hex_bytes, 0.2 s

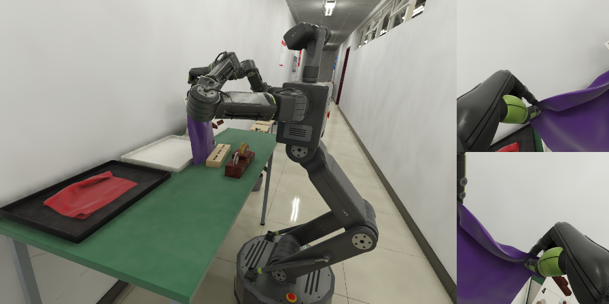R -85 118 1262, -49 87 -3, -86 -48 20, 0, tips 15 38 125, 16 53 126, 6 45 63, -11 43 56, -22 42 51. L -144 103 1096, -38 87 32, 81 48 -35, 0, tips 15 -40 125, 16 -55 126, 6 -45 63, -10 -43 56, -22 -42 51. Base. Camera 1235, 2 33 94, 100 -6 0

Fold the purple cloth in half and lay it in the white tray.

7BC88E8FA800800800FFF8008008008008008008008008008008008008008008007CA77D8FE800800800FFF800800800800800800800800800800800800800800800800800800
